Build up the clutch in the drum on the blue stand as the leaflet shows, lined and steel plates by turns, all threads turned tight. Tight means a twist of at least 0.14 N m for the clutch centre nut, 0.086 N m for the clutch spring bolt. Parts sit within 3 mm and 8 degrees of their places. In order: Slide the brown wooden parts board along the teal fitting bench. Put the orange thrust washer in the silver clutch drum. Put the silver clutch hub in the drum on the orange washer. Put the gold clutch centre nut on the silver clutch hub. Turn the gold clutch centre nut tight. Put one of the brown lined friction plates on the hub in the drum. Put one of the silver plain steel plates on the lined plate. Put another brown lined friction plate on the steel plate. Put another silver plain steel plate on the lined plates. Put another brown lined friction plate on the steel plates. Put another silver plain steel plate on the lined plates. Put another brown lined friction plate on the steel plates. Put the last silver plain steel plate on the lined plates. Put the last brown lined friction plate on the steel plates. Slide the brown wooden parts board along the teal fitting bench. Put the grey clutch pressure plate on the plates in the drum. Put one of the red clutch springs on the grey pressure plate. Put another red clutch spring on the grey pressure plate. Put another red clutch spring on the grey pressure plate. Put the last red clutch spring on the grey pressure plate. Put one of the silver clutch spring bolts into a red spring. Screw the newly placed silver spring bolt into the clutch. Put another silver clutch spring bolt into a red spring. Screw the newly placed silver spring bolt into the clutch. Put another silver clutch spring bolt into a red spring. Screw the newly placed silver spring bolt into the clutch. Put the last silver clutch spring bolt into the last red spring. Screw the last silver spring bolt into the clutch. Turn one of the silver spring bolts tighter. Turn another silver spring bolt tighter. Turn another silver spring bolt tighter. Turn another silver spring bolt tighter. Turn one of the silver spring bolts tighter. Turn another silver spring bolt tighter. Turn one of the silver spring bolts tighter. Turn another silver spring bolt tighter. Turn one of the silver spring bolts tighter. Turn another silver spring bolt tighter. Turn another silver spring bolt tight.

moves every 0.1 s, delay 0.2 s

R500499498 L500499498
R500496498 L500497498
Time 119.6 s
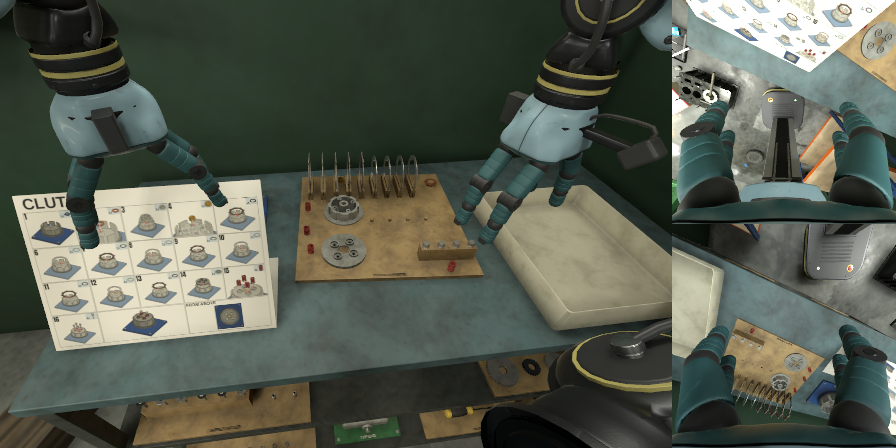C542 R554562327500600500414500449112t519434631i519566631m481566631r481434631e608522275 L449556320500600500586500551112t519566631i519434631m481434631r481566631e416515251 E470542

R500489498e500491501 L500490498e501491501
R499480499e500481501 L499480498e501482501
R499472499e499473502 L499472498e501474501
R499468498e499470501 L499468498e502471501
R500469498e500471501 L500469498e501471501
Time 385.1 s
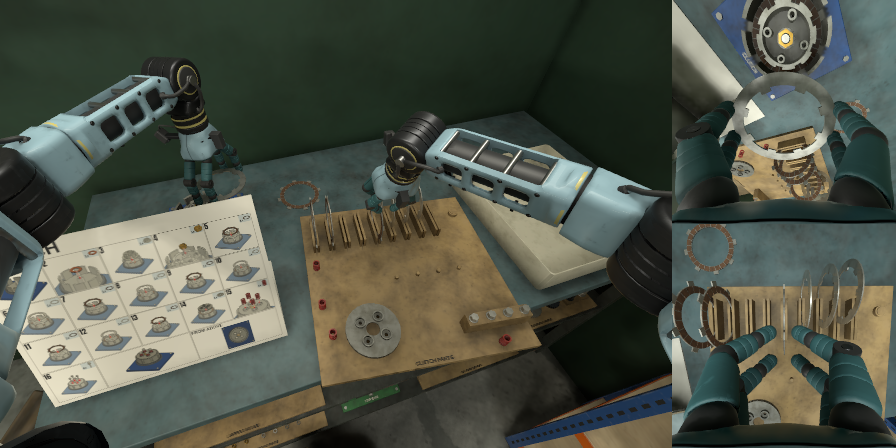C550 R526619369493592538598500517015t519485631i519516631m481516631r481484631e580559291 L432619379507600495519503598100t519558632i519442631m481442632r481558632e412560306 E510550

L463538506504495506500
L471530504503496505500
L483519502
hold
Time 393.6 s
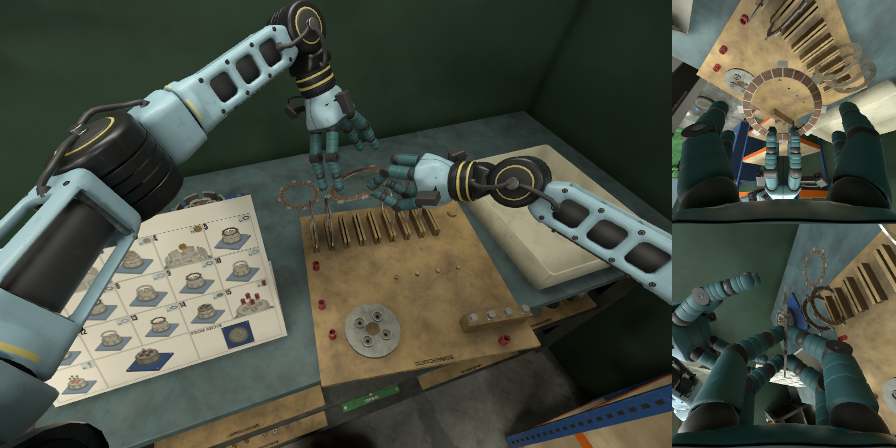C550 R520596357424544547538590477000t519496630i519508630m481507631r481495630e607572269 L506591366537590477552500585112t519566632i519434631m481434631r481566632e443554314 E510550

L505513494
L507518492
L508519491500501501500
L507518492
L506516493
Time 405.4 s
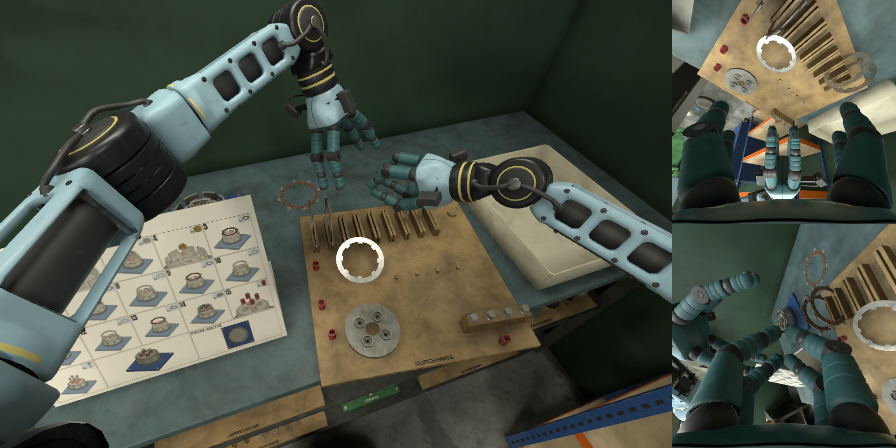C550 R520596357424544548538590477001t519491631i519508631m481507632r481493632e608572269 L506591366537590477553500585112t518566631i519434631m481434631r481566631e444554314 E510550

Rt500507496i500487493m500485492r500515492 L500499498
Rt500516491i500474484m500472483r500528483
Rt500518489i500471481m500470480r500530480 L499499498
R498499499t500510494i500481489m500479488r500521488
Rt500503498i500491495m500489494r500511494
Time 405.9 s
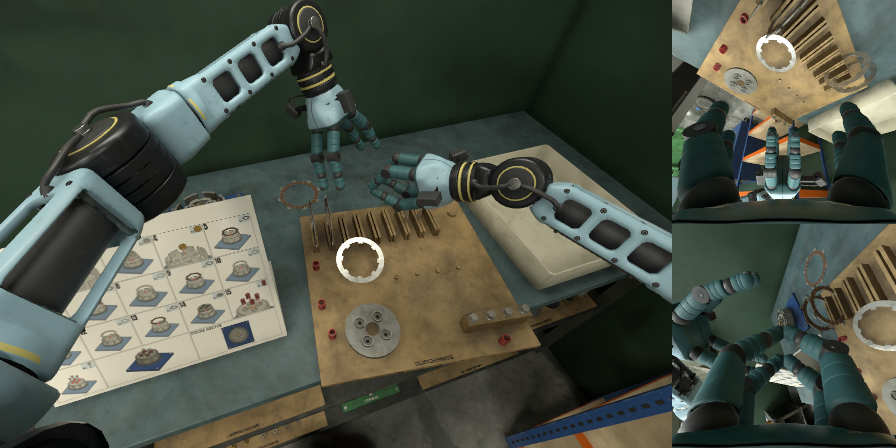C550 R520596357424544547537590477000t519495629i519505630m481505631r481495631e608572269 L506591366537590477553500585112t518566631i519434631m481434631r481566631e444554314 E510550

Rt500498500i500499499m500497498r500503498
Rt500498500i500500499m500497498
Rm500497498r500503498
Rm500497498
Rt500504498i500493496m500491495r500509495
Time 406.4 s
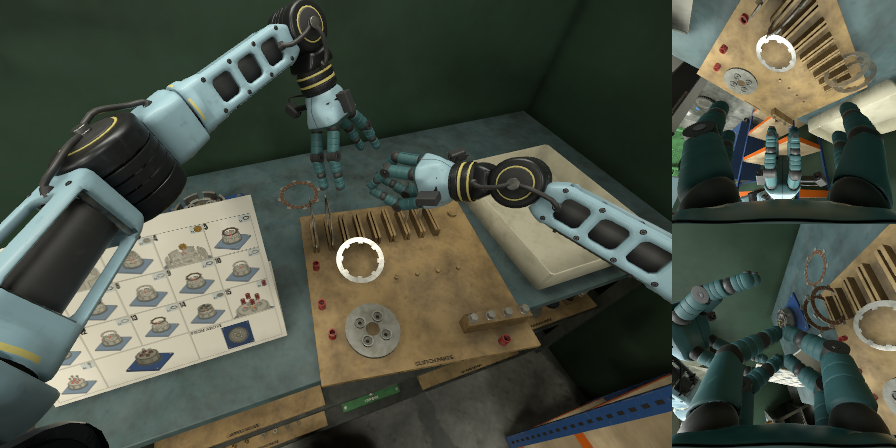C550 R520596357424544547537590477000t519491629i519506630m481506630r481493630e608572269 L506591366537590477553500585112t518566631i519434631m481434631r481566631e444554314 E510550

R504502501501499496500t500490502i500513502m500513501r500488501
R512506505502498488500t500490502i500513502m500513501
R524513512505495476500r500488501
R537520519508492462500t500497500i500506500m500506500r500494500
R547525524509488452500i500501500r500499500
R554529528508484445500t500501500m500499500
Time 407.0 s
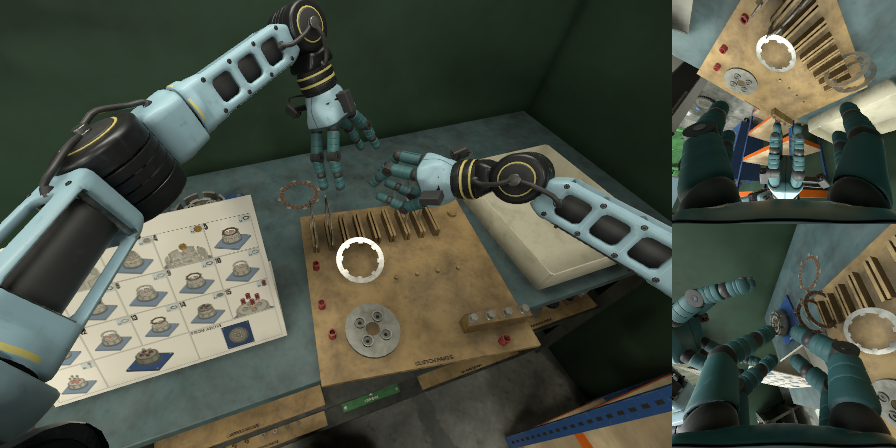C550 R524598359429553547551584481018t519482631i519517631m481517631r481483631e607568271 L506591366537590477553500585112t518566631i519434631m481434631r481566631e444554315 E510550

R557530529506481442500r500501500 L500505496503503501500
R556529529503480443500t500501500i500499500r500501500 L502515491509508503500
R550525526501481449500r500501500 L505529486515514505500
R541520521499484458500m500499500r500501500 L508540481521520508500
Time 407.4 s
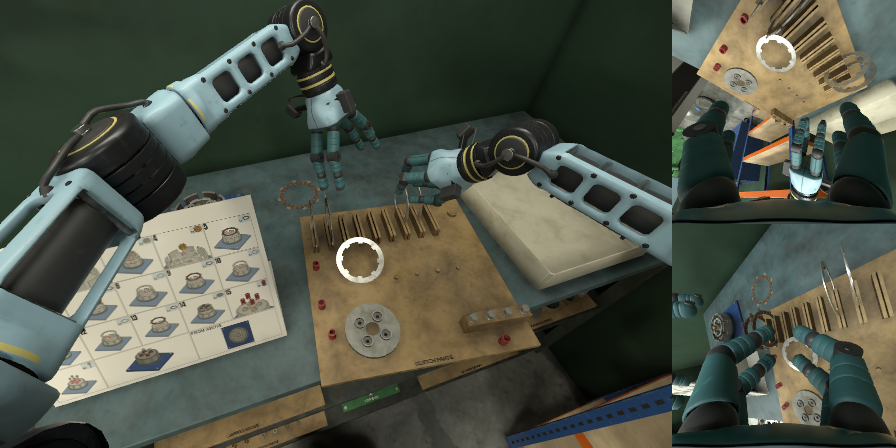C550 R541609368459581543589545500018t519483631i519517631m481517631r481483631e601561279 L506592365536590478554499584112t518566631i519434631m481434631r481566631e443554314 E510550

R529513514499489470500 L510548477523524510500
R517507507499494482500t500501500i500499500m500499500r500501500 L512550476524527512500
L512551475523527514500
L512551476522527515500
